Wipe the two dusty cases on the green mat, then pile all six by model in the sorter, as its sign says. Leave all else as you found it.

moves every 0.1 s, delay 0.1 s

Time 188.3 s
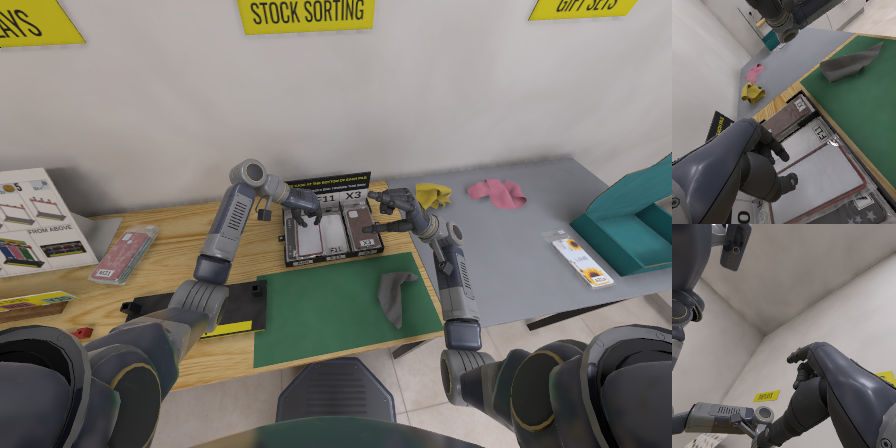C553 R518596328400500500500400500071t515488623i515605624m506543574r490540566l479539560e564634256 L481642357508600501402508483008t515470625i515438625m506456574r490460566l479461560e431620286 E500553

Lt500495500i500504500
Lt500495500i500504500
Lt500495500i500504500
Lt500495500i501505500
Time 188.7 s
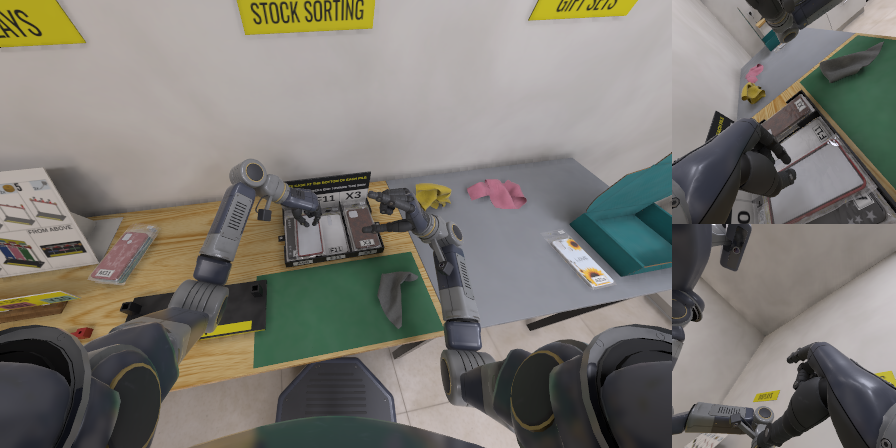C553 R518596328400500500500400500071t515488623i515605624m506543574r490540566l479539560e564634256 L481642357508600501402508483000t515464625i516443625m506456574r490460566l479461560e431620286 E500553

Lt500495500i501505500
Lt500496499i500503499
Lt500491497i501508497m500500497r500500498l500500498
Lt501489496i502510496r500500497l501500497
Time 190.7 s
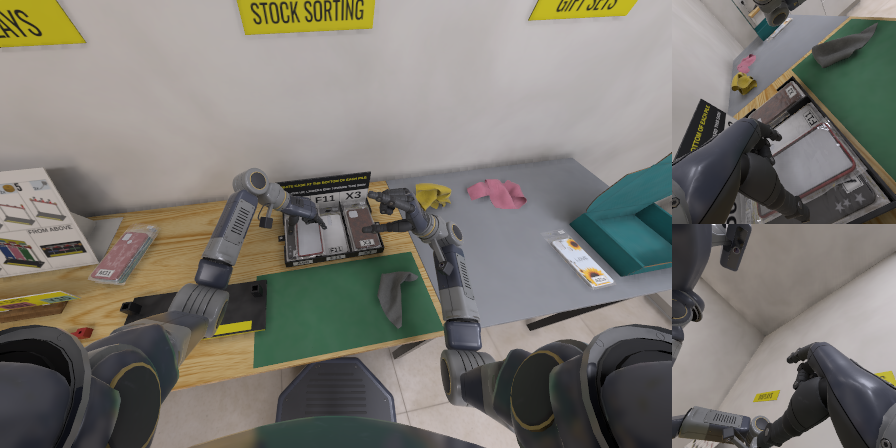C553 R518596328400500500500400500071t515488623i515605624m506543574r490540566l479539560e564634256 L477651357503600501402503483067t515509624i515398625m506457575r490460566l479461560e431621285 E500553

L500508499
L500507499
L498504499
L495501498500500501500
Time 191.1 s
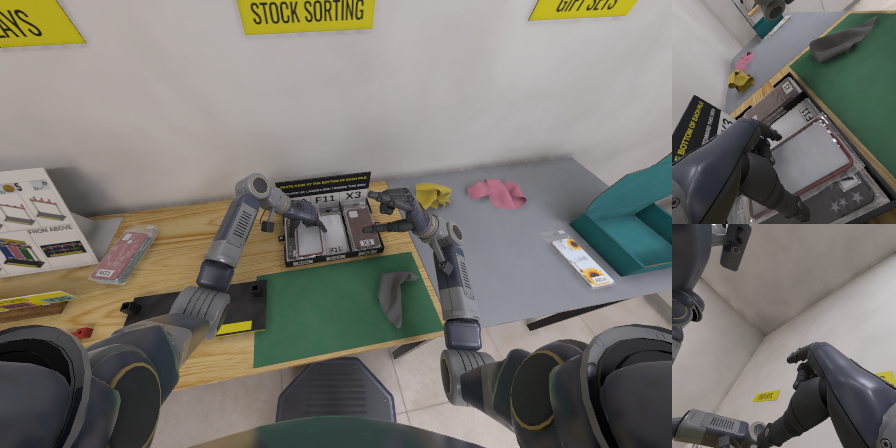C553 R518596328400500500500400500071t515488623i515605624m506543574r490540566l479539560e564634256 L477655357503600501402503483067t515509624i515398625m506457575r490460566l479461560e431622284 E500553

L493499498
L493499498
L493500498
L493500497500500501500
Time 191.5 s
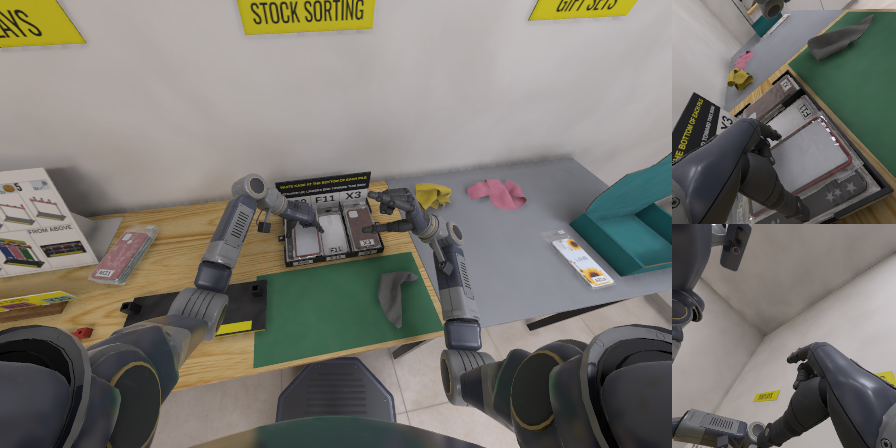C553 R518596328400500500500400500071t515488623i515605624m506543574r490540566l479539560e564634256 L475655357502600501402502483067t515509624i515398625m506457575r490460566l479461560e430622283 E500553

L493500498
L494500498
L493500498
L493500498499500501500
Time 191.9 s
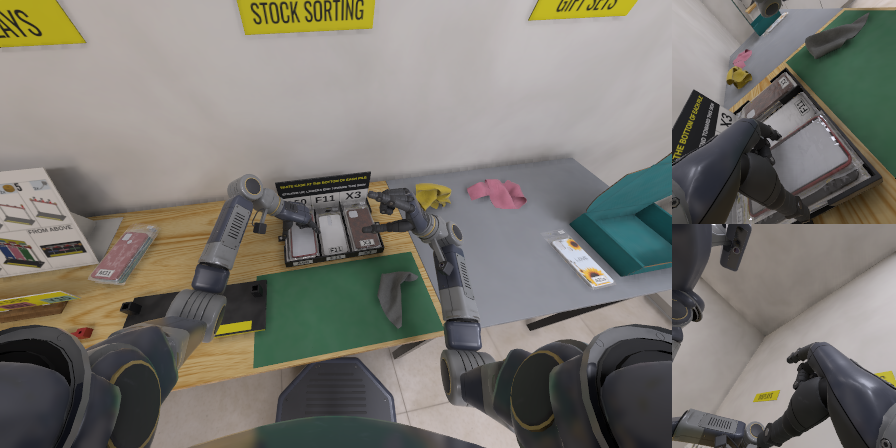C553 R518596328400500500500400500071t515488623i515605624m506543574r490540566l479539560e564634256 L472656356501600501401502483067t515509624i515398625m506457575r490460566l479461560e430622282 E500553

L493499498
L494499498500500501500
L499500499
L503500499
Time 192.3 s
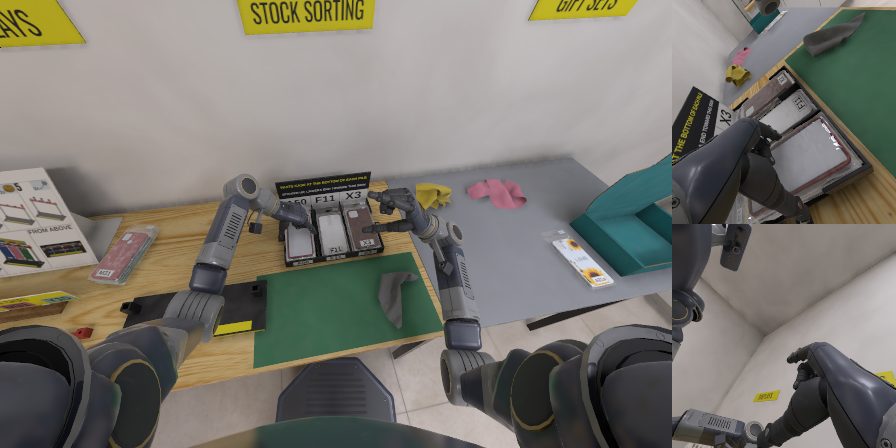C553 R518596328400500500500400500071t515488623i515605624m506543574r490540566l479539560e564634256 L469656356500600500401500483067t515509624i515398625m506457575r490460566l479461560e429622282 E500553

hold
hold
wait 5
L500500499
L501501499500501500500
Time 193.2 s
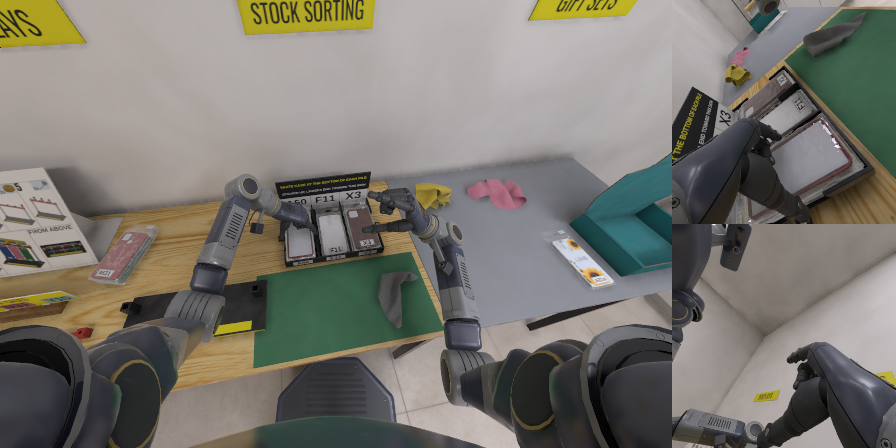C553 R518596328400500500500400500071t515488623i515605624m506543574r490540566l479539560e564634256 L470656356500600500401500483067t515509624i515398625m506457575r490460566l479461560e429622282 E500553

L501502498
L501502498500501500500
hold
hold
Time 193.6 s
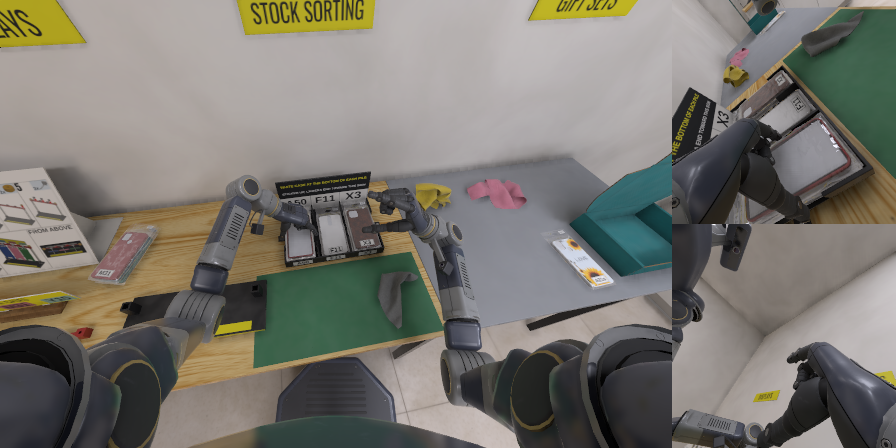C553 R518596328400500500500400500071t515488623i515605624m506543574r490540566l479539560e564634256 L470657355500600500401500484067t515509624i515398625m506457575r490460566l479461560e429622282 E500553

Lt500495501i500506501
Lt500494501i500507501
Lt500495500i500506500
Lt500499500i500501500
Lt500495501i500505501m500500498r500500499l500500499
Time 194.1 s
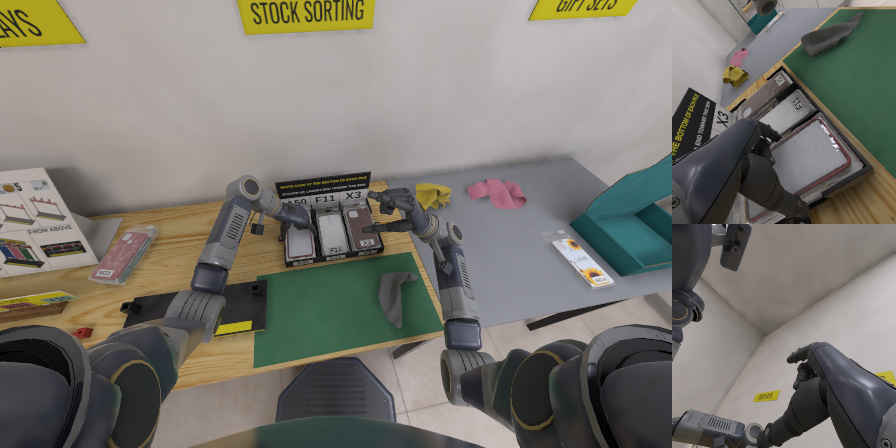C553 R518596328400500500500400500071t515488623i515605624m506543574r490540566l479539560e564634256 L470657355500600500401500484060t515505625i515403625m506457575r490460566l479461560e429622282 E500553

Lt500492502i500508502m500500497r500500497l500500497
Lm500500497l501500497
Lt500491501i500509501m500500497r500500497
Lm500500497r500500497l501499498
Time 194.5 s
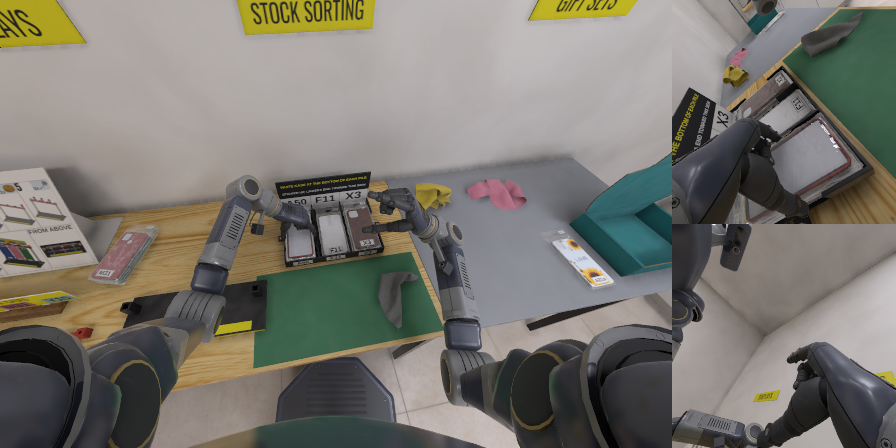C553 R518596328400500500500400500071t515488623i515605624m506543574r490540566l479539560e564634256 L470657355500600500401500484059t515504625i515404626m506456572r490460564l479461557e429622282 E500553

Lm500500497r500500497l500500498
Lm500500497r500500497l500500498
Lm500500497r500500497l500500498
hold
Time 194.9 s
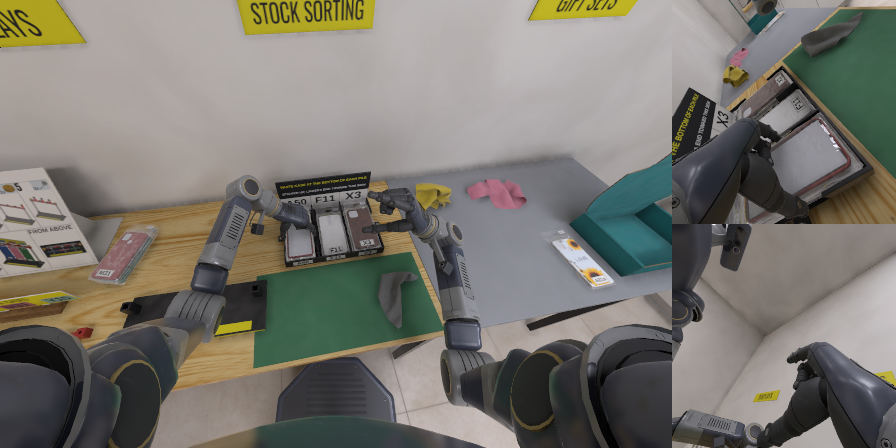C553 R518596328400500500500400500071t515488623i515605624m506543574r490540566l479539560e564634256 L470657355500600500401500484059t515504625i515404626m506456568r490460560l479460555e429622282 E500553

Lm500500497r500499498l500499498
L500498499
L500496499
L500495499m500499498r499499499l500499499
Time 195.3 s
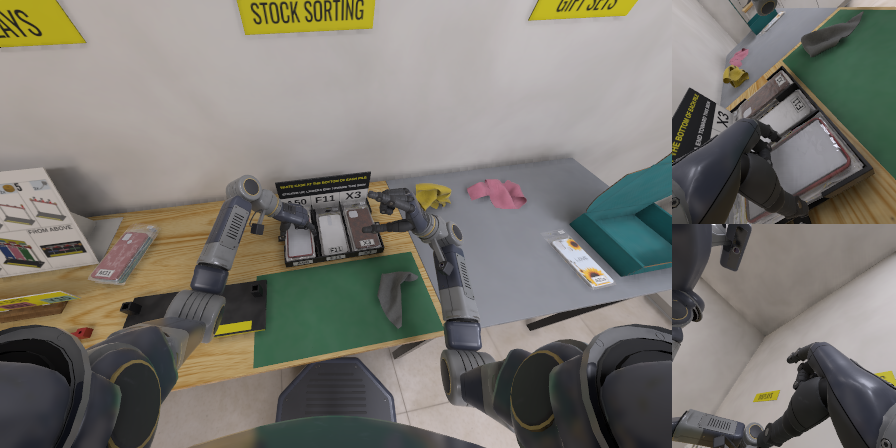C553 R518596328400500500500400500071t515488623i515605624m506543574r490540566l479539560e564634256 L470656355500600500401500484059t515504624i515404626m506456564r491459558l479459552e429622282 E500553

L500494499
L500493499
L500491499r500499499
L500486499
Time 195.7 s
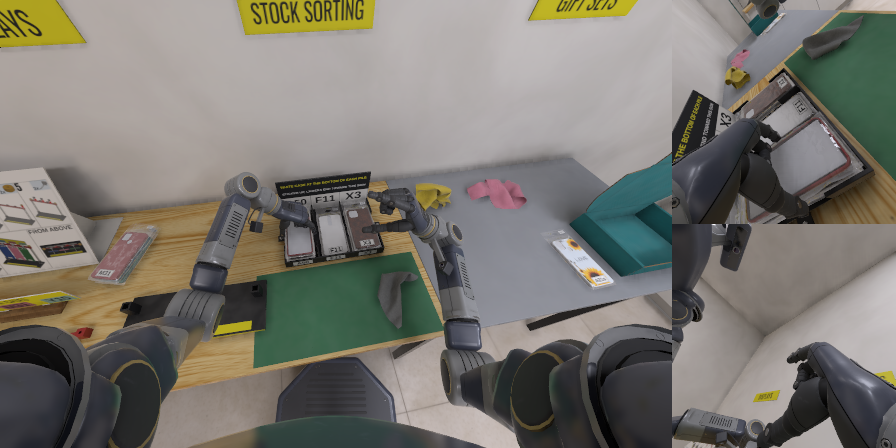C553 R518596328400500500500400500071t515488623i515605624m506543574r490540566l479539560e564634256 L470654355500600500401500484059t515504624i515404626m506455563r490459557l478458552e429622282 E500553

L500479499
L500476499
L500479499
L500486499
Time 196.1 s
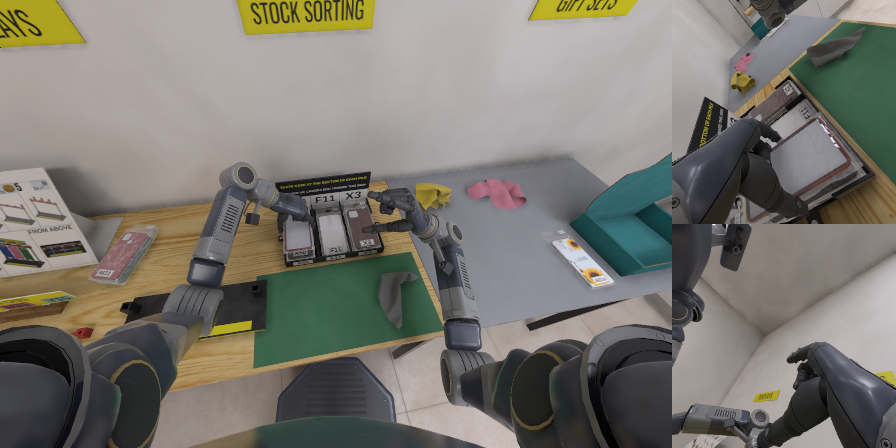C553 R518596328400500500500400500071t515488623i515605624m506543574r490540566l479539560e564634256 L470647355500600500401500484059t515504624i515404626m506455563r490458556l478458551e428620284 E500553

L500493499
hold
hold
hold
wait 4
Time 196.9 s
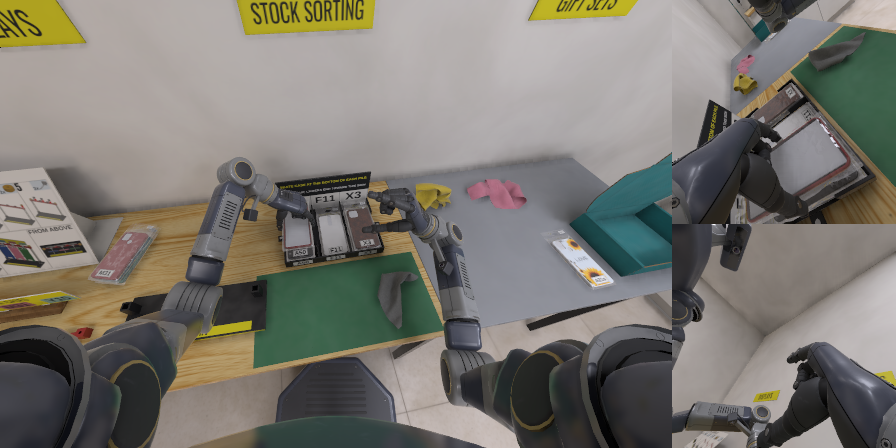C553 R518596328400500500500400500071t515488623i515605624m506543574r490540566l479539560e564634256 L470643355500600500401500484059t515504624i515404626m506455563r490458556l478458551e428620286 E500553

hold
L500491496
L500482492501500498500
L499475488502501492500
L500473486502502487500
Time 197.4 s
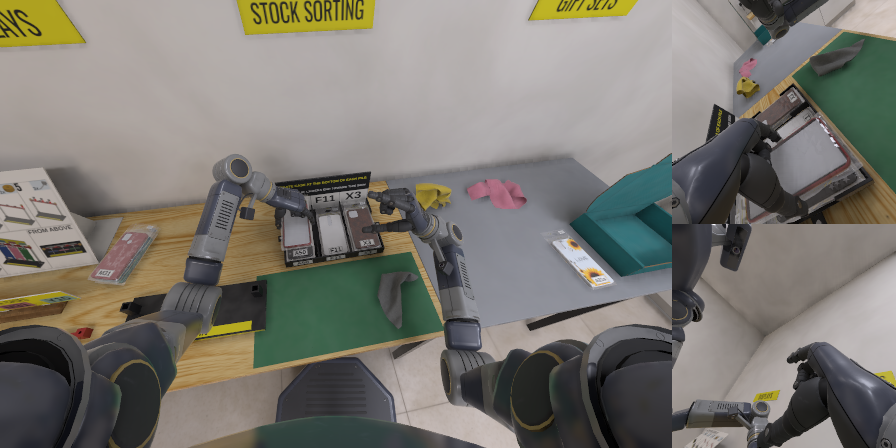C553 R518596328400500500500400500071t515488623i515605624m506543574r490540566l479539560e564634256 L470638353503600501401503484059t515504624i515404626m506455563r490458556l478458551e428620285 E500553

L501474486502502484500
L502478487502502484500
L503481488502501484500
L505483489502501483500
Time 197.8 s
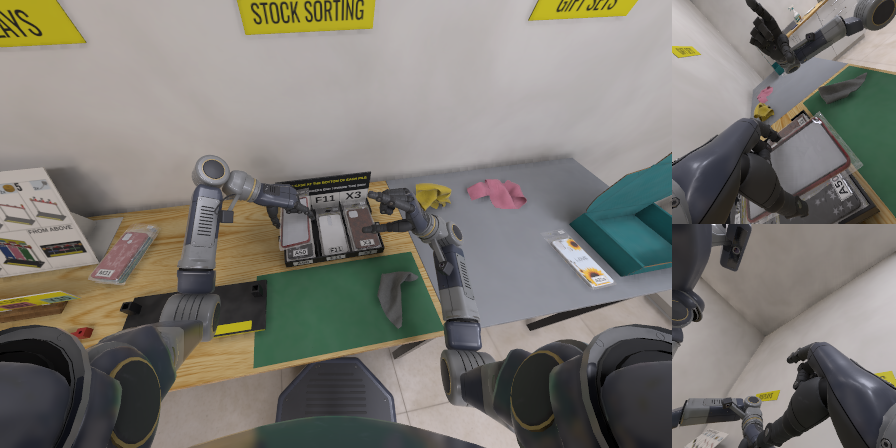C553 R518596328400500500500400500071t515488623i515605624m506543574r490540566l479539560e564634257 L472627348526597504404526488059t515504624i515404626m506455563r490458556l478458551e428622281 E500553

L506485489502502483500
L506486489501502484500
L506487489501502484500
L506488489502502484500
